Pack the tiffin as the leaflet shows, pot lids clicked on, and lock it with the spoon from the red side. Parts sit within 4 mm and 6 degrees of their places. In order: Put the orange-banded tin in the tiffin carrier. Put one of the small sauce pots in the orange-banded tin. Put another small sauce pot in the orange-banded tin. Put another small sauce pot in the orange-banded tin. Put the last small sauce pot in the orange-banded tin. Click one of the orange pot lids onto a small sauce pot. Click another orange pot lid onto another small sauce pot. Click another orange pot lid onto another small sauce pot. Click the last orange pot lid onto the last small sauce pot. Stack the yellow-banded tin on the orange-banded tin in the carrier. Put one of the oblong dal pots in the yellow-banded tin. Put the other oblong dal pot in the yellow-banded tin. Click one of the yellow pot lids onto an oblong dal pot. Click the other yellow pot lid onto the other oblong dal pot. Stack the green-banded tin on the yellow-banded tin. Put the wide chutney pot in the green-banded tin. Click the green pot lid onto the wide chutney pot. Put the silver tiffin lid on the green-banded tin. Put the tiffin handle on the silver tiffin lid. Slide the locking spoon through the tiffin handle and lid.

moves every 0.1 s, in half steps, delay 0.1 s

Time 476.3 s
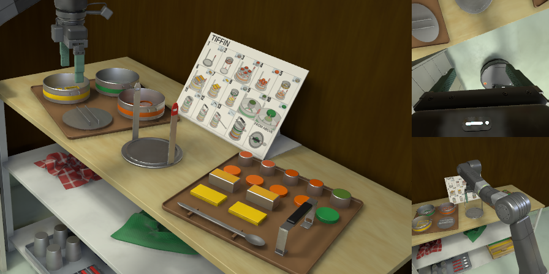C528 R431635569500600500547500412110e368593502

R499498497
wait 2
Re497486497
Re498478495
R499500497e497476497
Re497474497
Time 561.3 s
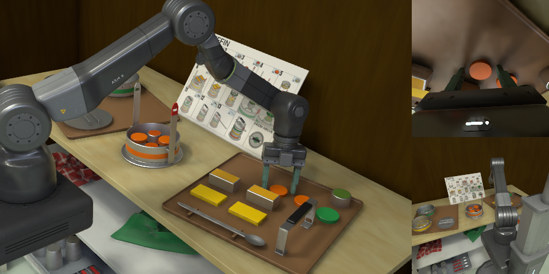C528 R572703555499598483600500498068e500588551

hold
hold
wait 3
R498484499
R493468501
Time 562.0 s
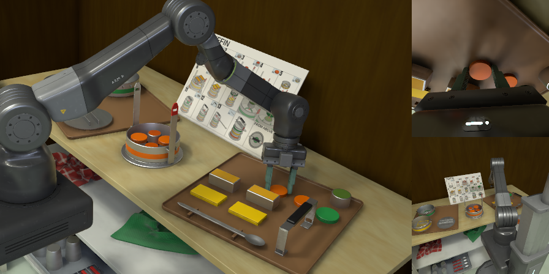C528 R572703556499598483600500498049e500588551

R474452511
R451444525
R430448538
R420458546
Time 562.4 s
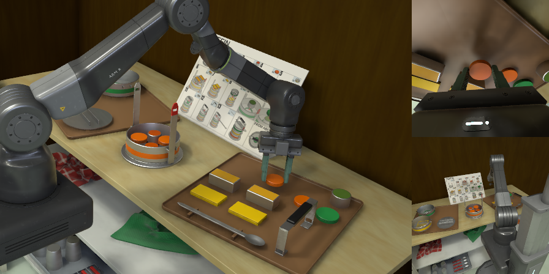C528 R566694558500598483600500498049e494580552

R415466551
R414470555
R415474557
R415476557
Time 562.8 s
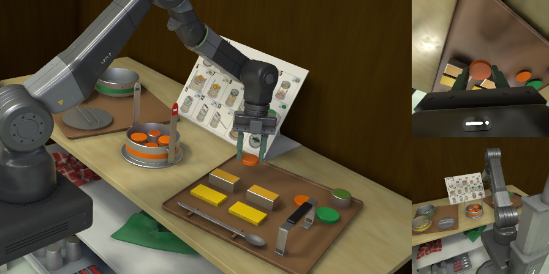C528 R546685571500598483600500498049e479567558

R415478557
R415480557
R413480557
R412480554
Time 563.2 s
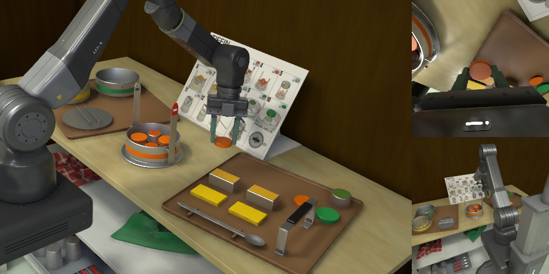C528 R528681584500598482600500498049e466560563

R410482549
R407482541
R402480530
R400480516
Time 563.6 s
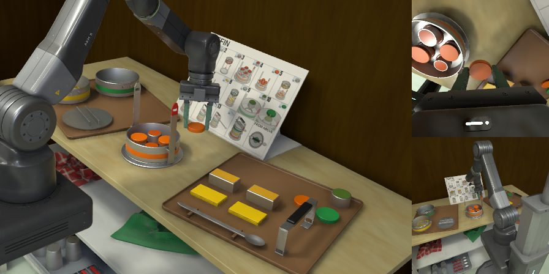C528 R508677595500598482600500498049e453554565

R403482494
R411484475
R432488467
R451492466
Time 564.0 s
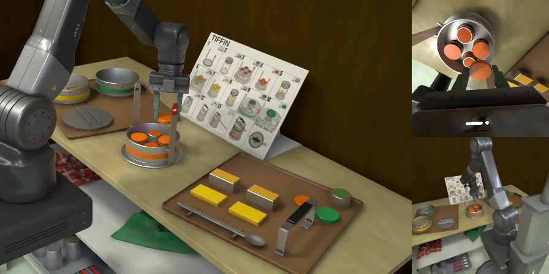C528 R490674594500598483600500498049e443548561

R473496476
R487496486
hold
R499498497
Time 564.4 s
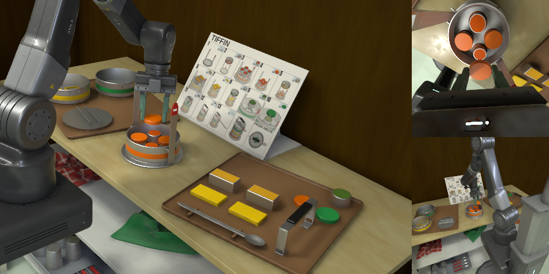C528 R482673589500598483600500498049e439545557

hold
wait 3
R502500496
hold
hold
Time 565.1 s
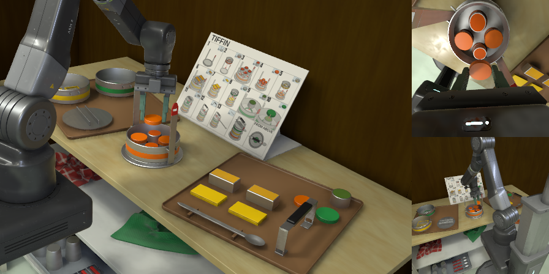C528 R483673588500598483600500498049e439545557

hold
R498518499496500498500
R498538499492500499500
R499550502489500500500
R499554502489500500500
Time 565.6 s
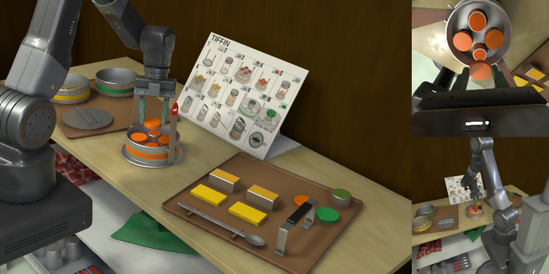C528 R482678589500598478600500498049e442549563

R500554500487500501500
R500550500487500501500
R498536499
R498518499
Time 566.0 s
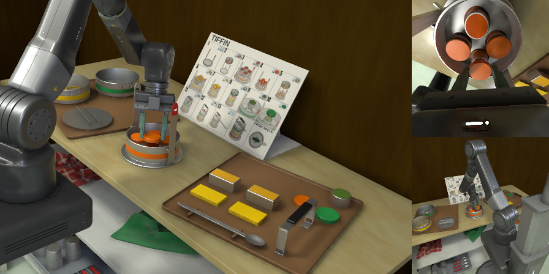C528 R483690589499595469600500498049e446557573

R498506495
R499504491
R500504494503500499500
R500504496504500500500
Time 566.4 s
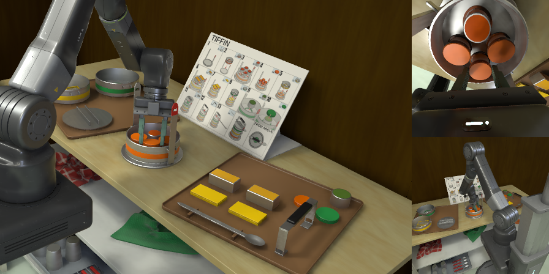C528 R482692588499595469600500498049e447558574

R499504497511500500500
R500504500518500499500
R500506500518500499500
R499508497513500501500
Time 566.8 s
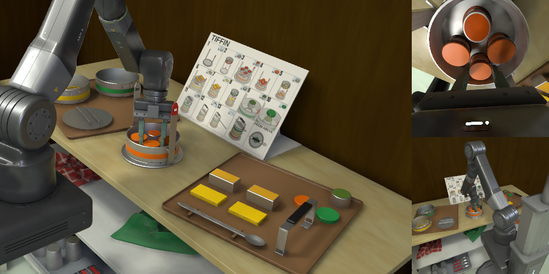C528 R482693588500598479600500498049e447556571

R499512497
R498516499
R498518499
R499518497
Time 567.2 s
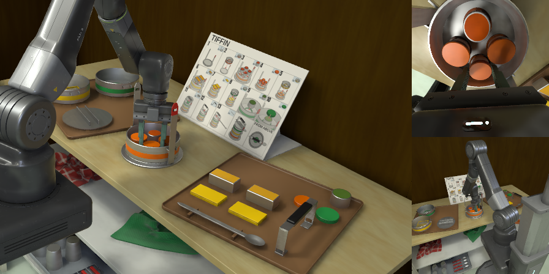C528 R482694588500598482600500499049e447556571

R499514497
R499508497500500500510
R499504497
hold
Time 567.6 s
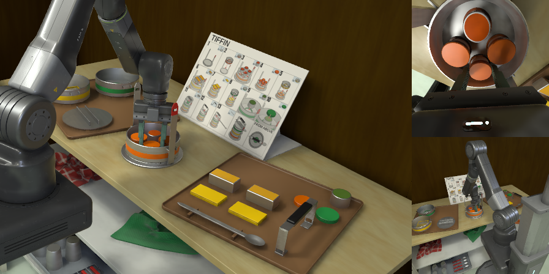C528 R482694588500598482600500499052e447556571

hold
R498498499
hold
hold
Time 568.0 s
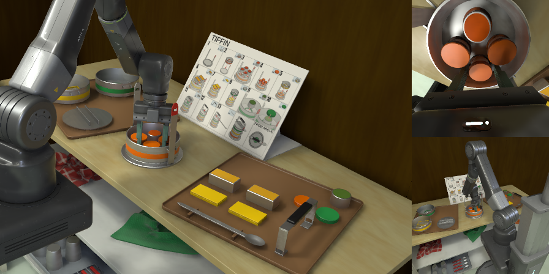C528 R482694588500598482600500499059e447556571

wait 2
R501484498
R502468501
R511456511502500501500
R524454525504500500500
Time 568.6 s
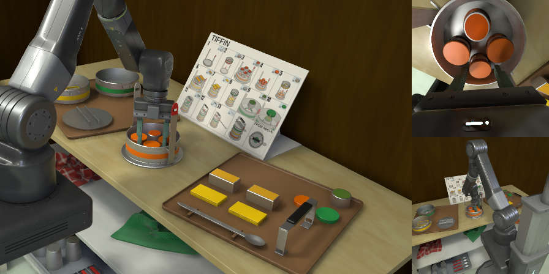C528 R483690589500598482600500499059e446553568

R552460537506500500500
R577470539506500500500
R594480524507500499500
R599488503509500499509
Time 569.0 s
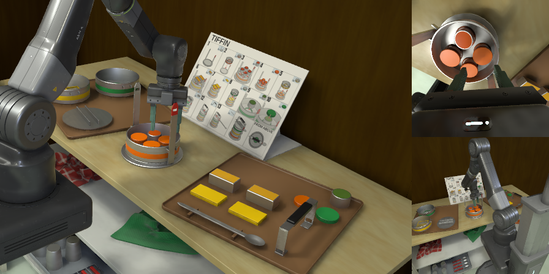C528 R496682597500599487600500499059e451554566

R600494484509500499500
R598500470509500499500
R593502459509500499500
R590504451509500499500
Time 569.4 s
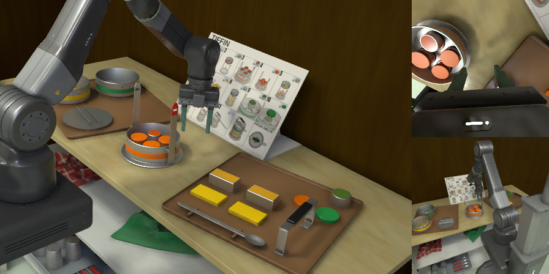C528 R516681594499600493600500499060e461557563

R585504447507500499500
R582504444507500499500
R582506439509500499500
R581506437510500498500
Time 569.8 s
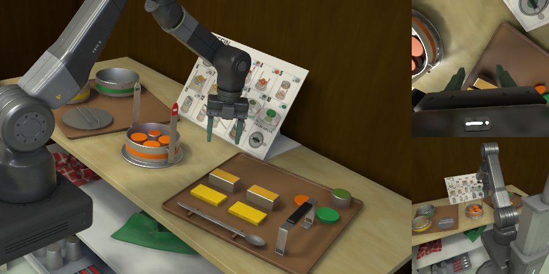C528 R537683580499600500600501499068e475562554

R577508435507500499500
R575506436507500499500
R576508434509500499500
R577506435509502499500
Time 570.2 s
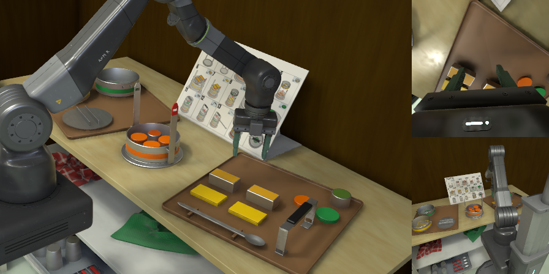C528 R552684568500600505600500499068e483566548

R577506435507502499500
R576506439507500499500
R578506444509500499500
R577504450509500499500
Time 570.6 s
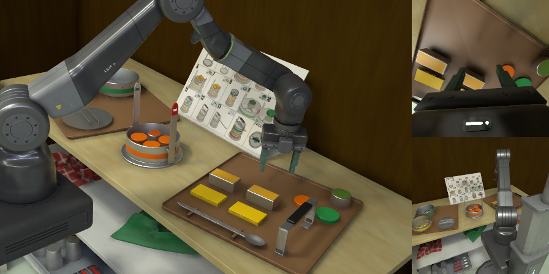C528 R572686552500599513600501498068e497577537

R566502463505500498500
R550500480503500497500
R530498491503500499500
R516498498
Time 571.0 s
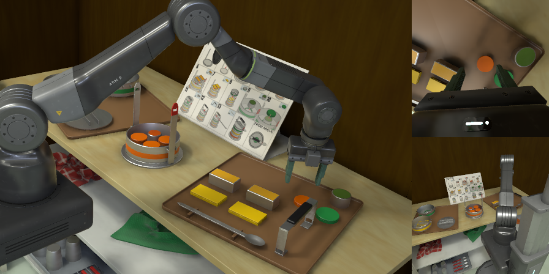C528 R586687545500599517600500498068e504585533

hold
hold
hold
hold
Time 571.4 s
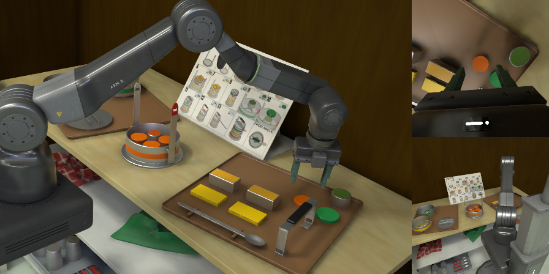C528 R587687545500599517600500498068e504586533

hold
hold
hold
R497498501
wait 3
R496508500
R496524500
R497546501
R497562501
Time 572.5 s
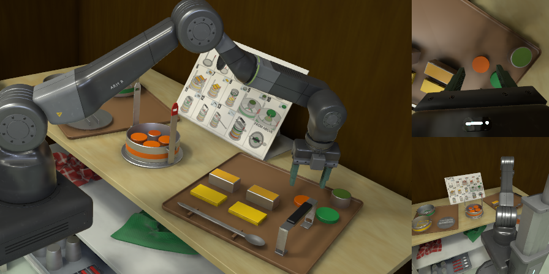C528 R587691545500599517600500498068e506588534

R497556501
R497538501
R498518499
hold
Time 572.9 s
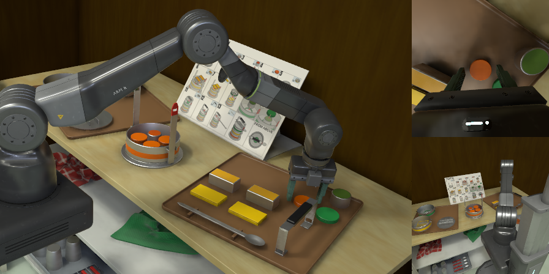C528 R587702545500599517600500498068e508593534

hold
R497498501500500500468
hold
hold
hold
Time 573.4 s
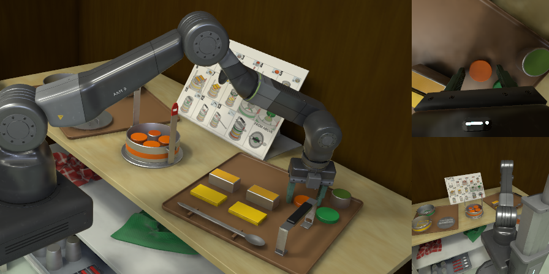C528 R587702545500599517600500498058e508594534

hold
hold
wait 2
R496486500
R492470503
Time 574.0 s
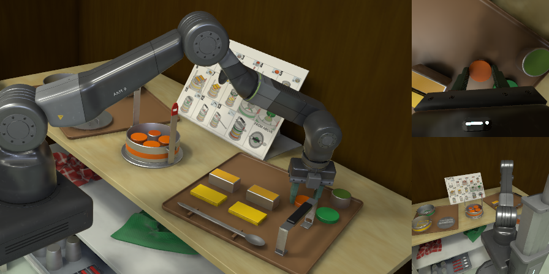C528 R587702545500599517600500498049e508594534

R471460518
R448456537
R429454550
R418454555
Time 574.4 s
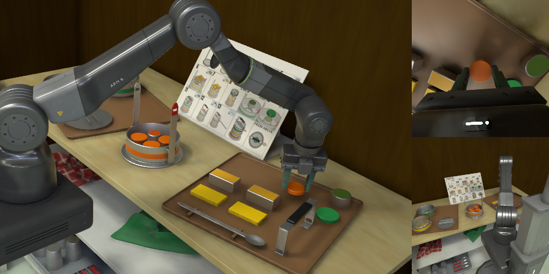C528 R577693552500599517600500498049e500581538

R413456557
R413458557
R412460559
R411462558
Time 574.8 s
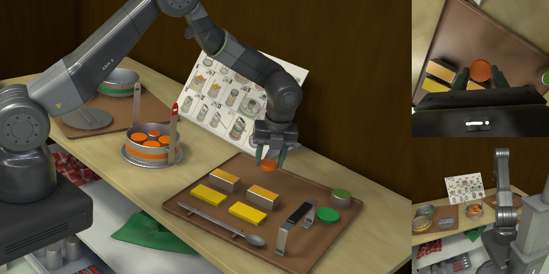C528 R558684565501599517600500498049e487567543

R411464558
R409466557
R409468557
R408470554
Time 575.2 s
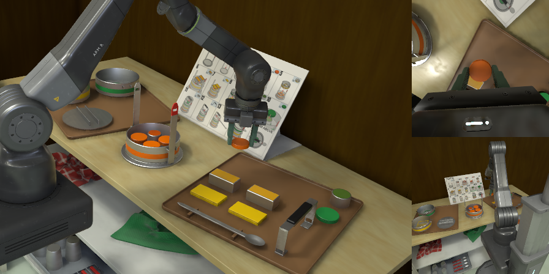C528 R539677578501599517600500498049e472557548

R408474554
R406476554
R406480554
R404484553
